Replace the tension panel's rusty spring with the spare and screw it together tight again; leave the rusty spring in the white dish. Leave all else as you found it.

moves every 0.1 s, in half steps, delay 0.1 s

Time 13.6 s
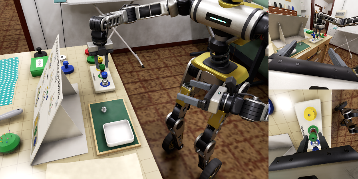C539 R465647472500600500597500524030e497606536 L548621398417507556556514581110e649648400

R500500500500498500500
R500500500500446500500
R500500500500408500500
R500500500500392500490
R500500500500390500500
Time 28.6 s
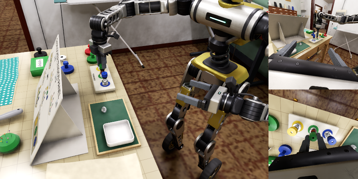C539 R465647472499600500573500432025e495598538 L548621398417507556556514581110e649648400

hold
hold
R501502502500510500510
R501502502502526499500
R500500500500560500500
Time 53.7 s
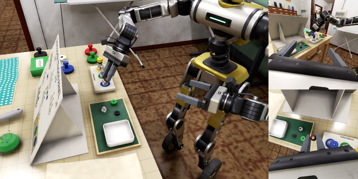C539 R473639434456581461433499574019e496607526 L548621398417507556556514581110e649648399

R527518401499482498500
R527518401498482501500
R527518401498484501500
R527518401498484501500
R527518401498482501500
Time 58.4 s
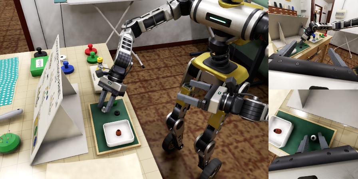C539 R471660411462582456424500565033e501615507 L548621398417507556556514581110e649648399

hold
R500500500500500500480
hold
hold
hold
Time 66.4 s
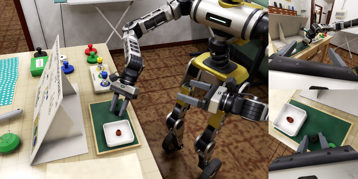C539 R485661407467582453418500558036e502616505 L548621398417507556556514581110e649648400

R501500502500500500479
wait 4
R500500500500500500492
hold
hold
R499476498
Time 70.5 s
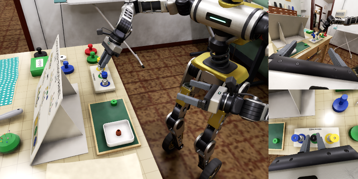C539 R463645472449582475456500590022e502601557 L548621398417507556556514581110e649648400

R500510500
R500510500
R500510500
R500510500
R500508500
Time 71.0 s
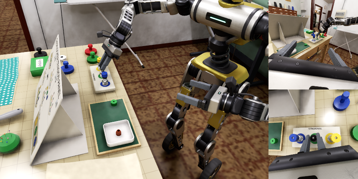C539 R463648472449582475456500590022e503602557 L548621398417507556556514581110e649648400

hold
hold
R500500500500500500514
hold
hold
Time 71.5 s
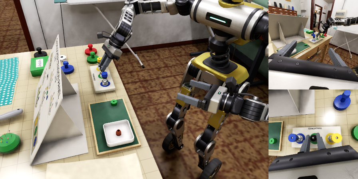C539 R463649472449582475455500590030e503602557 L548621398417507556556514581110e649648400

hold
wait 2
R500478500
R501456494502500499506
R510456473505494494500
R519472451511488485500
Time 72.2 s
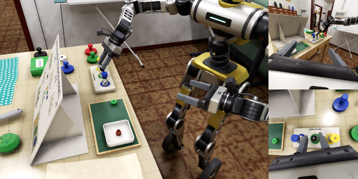C539 R463644471449582475455500590042e502601556 L548621398417507556556514581110e649648400

R522486442516484481500
R524496438516482478500
R528502430518482477500
R529502424518482477500
R529506422519482479500
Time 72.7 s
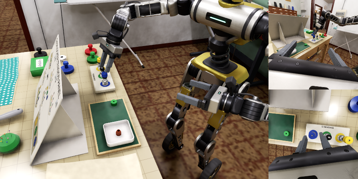C539 R470640455469593481442497582042e496603536 L548621398417507556556514581110e649648400

R529512424517482480500
R531522423515482479500
R529532422515484479500
R527542426514486482500
R524544435514486485500
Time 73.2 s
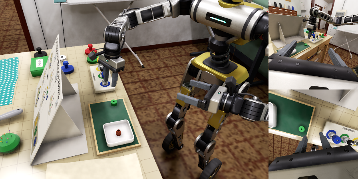C539 R478645434492599494429498570042e497603507 L548621398417507556556514581110e649648400

R517536458507490490500
R506522478502496496500
R501516492
R499514496
R499510498
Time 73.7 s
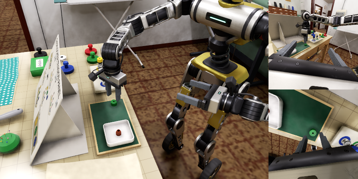C539 R482653423500600500424500565042e503604492 L548621398417507556556514581110e649648400

R498506501
hold
hold
hold
R500518500
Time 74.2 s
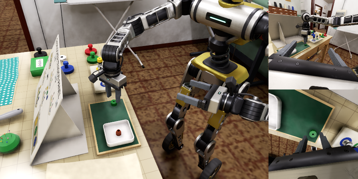C539 R481655423500600500424500565042e503604492 L548621398417507556556514581110e649648400

R500534500
R500532500
R500522500
R502512499
hold
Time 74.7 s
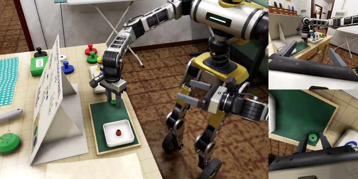C539 R482662423500600500424500565042e504607492 L548621398417507556556514581110e649648400

R500500500
R498500501500500500479
hold
R500500500
hold
R500500500500500500493
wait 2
R500476500
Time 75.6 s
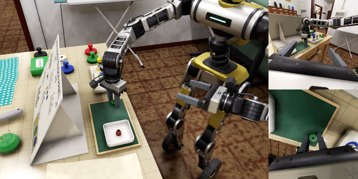C539 R481662423500600500424500565027e504607492 L548621398417507556556514581110e649648400

R500452503500502500500
R493440520500508500500
R486440542500516500500
R478442561500524500500
R474448573502530499500
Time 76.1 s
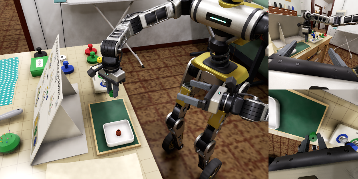C539 R480650428500600500428500570027e500603497 L548621398417507556556514581110e649648400

R471458583502532499500
R470472588502532499500
R469486590502532499500
R467494591500532500500
R469500587500532500500
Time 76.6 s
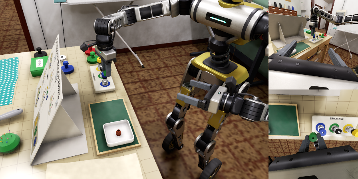C539 R472640451500600500452500588027e495600517 L548621398417507556556514581110e649648400

R472500580502530499500
R477502567502522499500
R482504553500512500500
R489508533
R497510512
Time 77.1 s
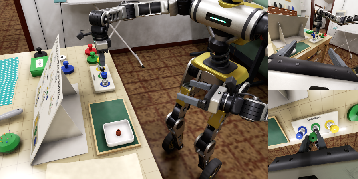C539 R465640471500600500474500596027e495600535 L548621398417507556556514581110e649648400

R498512501
R499510498
R500508500
hold
hold
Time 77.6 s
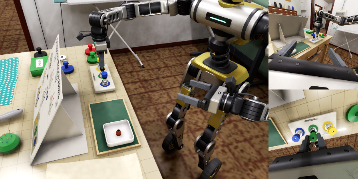C539 R465643473500600500474500597027e496601536 L548621398417507556556514581110e649648400

hold
R500502500
R500504500
R502506499
R502510499
R500512500
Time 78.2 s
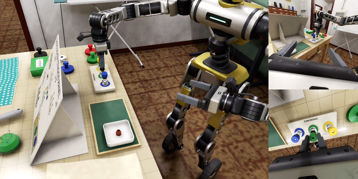C539 R465644472500600500474500597027e496601536 L548621398417507556556514581110e649648400

R500510500
R500510500
R500510500
R500508500
hold
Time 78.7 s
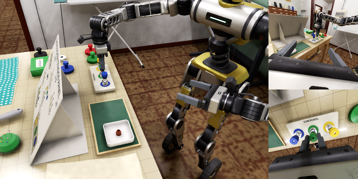C539 R465647472500600500474500596027e496602537 L548621398417507556556514581110e649648400

hold
R500506500500542500500
R500506500500584500500
R500506500500598500500
R500506500502600499500
R500506500502600499500
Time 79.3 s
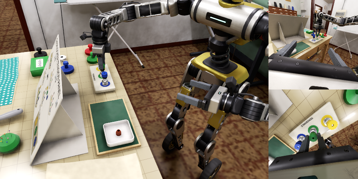C539 R465647472499600500523500597027e496603537 L548621398417507556556514581110e649648400

R500506500500598500500
R500506500500598500500
R500506500502600499500
R500506500502600499500
R500506500500592500500
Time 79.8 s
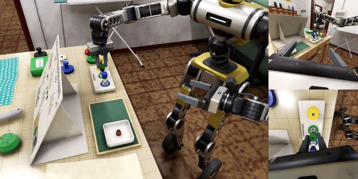C539 R465647472500600500592500539027e497606536 L548621398417507556556514581110e649648400

R500506500500558500500
hold
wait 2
R500500500
hold
hold
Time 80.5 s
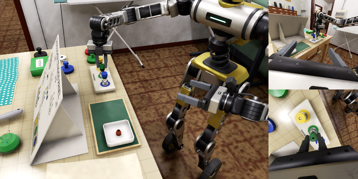C539 R465647472500600500600501496027e497607535 L548621398417507556556514581110e649648400

hold
R500504500500492500510
R501504502499478498508
R501504502500442500500
R500502500500408500500
R500500500500394500500
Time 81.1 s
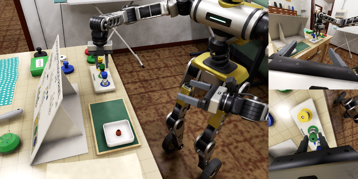C539 R465648473500600500598500518035e497606536 L548621398417507556556514581110e649648400

R498500501500392500500
R500500500500392500500
R500500500500392500500
R500498500498392501500
R500500500500392500500
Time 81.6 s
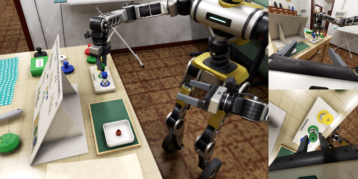C539 R465648472500600500535500594035e496604536 L548621398417507556556514581110e649648400

R500500500500390500500
R500500500500390500500
R500500500498392501500
R500500500499392498500
R500500500500392500500
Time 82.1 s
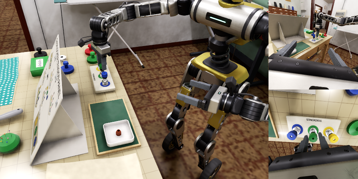C539 R465648473500600500437500578035e496602537 L548621398417507556556514581110e649648400

R500500500498392501500
R500500500500390500500
R500500500500390500500
R500500500500392500500
R498500501500392500500
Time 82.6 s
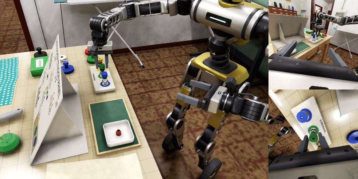C539 R465648472500600500401500485035e496601537 L548621398417507556556514581110e649648400

R500500500500392500500
R500500500500392500500
R500500500500390500500
R500500500499390498500
R500500500499392498500
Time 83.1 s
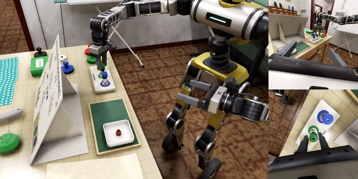C539 R465648473500600500463500407035e495599537 L548621398417507556556514581110e649648400

R500500500500392500500
R500500500500392500500
R500500500500400500483
R500500500500446500500
R500500500500502500500
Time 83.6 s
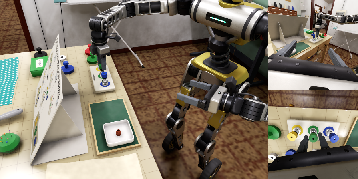C539 R465648473500600500559500419027e495598537 L548621398417507556556514581110e649648400

R500500500500554500500
R500500500500592500500
R500500500500608500500
R500500500500608500500
R500500500500608500500
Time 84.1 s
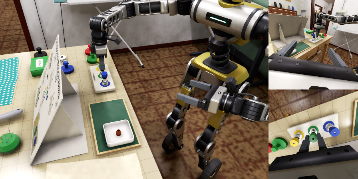C539 R465648472500600500509500400026e495599538 L548621398417507556556514581110e649648400

R500500500500610500500
R501500502502610499500
R501500502502608499500
R501500502502608499500
R501500502502610499500
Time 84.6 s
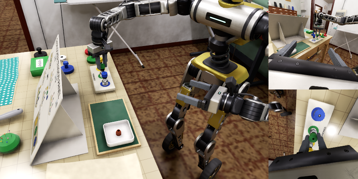C539 R465648472500600500419500441026e496601537 L548621398417507556556514581110e649648400

R501500502502610499500
R501500502502610499500
R501500502502610499500
R501500502502608499500
R500500500500608500490e499498498
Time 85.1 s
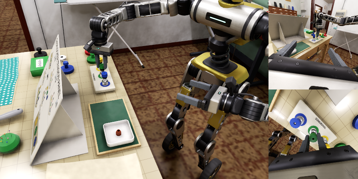C539 R465648473500600500409500541025e496602537 L548621398417507556556514581110e649648400

R500500500500610500500
R500500500502610499500
R500500500502608499500
R500500500500608500500
R500500500500610500500
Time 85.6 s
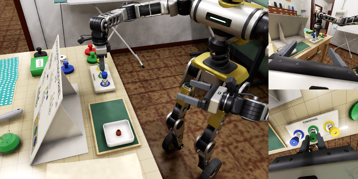C539 R465648472500600500489500599025e496603537 L548621398417507556556514581110e649648400

R501500502500610500500
R501500502500610500500
R501500502502608499500
R501500502502608499500
R501500502500610500500
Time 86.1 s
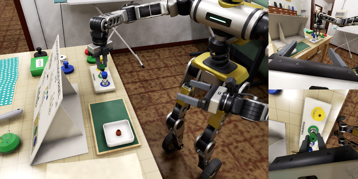C539 R465648472500600500581500559025e497605536 L547621398417507556556514581110e649648400

R501500502500602500500
R501500502502562499500
R501500502500522497500
hold
hold
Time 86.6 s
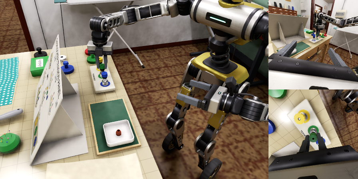C539 R465648472500600500600500493025e497607536 L548621398417507556556514581110e649648400

R501500502500490500510
R501500502500476500500
R501500502502442499500
R500500500500408500500
R499498498499392498500
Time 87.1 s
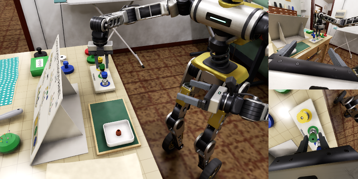C539 R465648473500600500599500516035e497606536 L548621398417507556556514581110e649648400

R499498498500390500500
R500500500500392500500
R500500500500392500500
R500500500498390501500
R500500500500390500500
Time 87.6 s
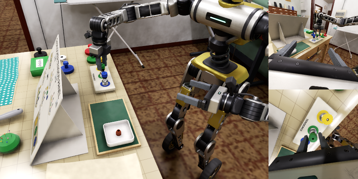C539 R465648473500600500537500593035e496604536 L548621398417507556556514581110e649648400

R500500500500392500500
R500500500500392500500
R500500500500390500500
R500500500499390498500
R500500500499392498500
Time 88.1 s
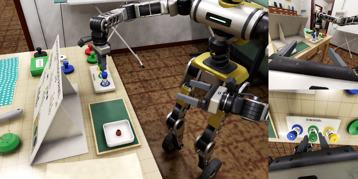C539 R465648473500600500438500578035e496602537 L548621398417507556556514581110e649648400

R500500500498392501500
R500500500498390501500
R500500500500390500500
R500500500500392500500
R500500500500392500500
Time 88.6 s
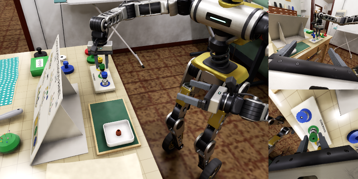C539 R465648473500600500401500486035e496601537 L548621398417507556556514581110e649648400

R500500500500390500500
R500500500500390500500
R500500500500392500500
R500500500499392498500
R500500500499390498500
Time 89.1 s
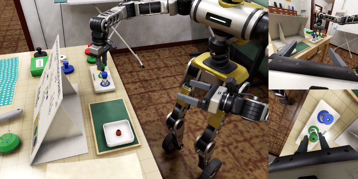C539 R465648473500600500462500407035e495599537 L548621398417507556556514581110e649648400

R500500500498390501500
R500500500498392501500
R500500500500400500483
R500500500500446500500
R500500500500502500500
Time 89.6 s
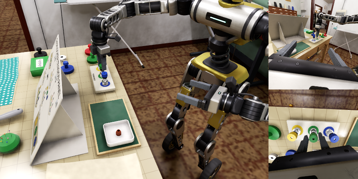C539 R465648473500600499559500419026e495598538 L548621398417507556556514581110e649648400

R500500500500554500500
R500500500502592499500
R500500500502606499490
R500500500500608500500
R500500500500610500500
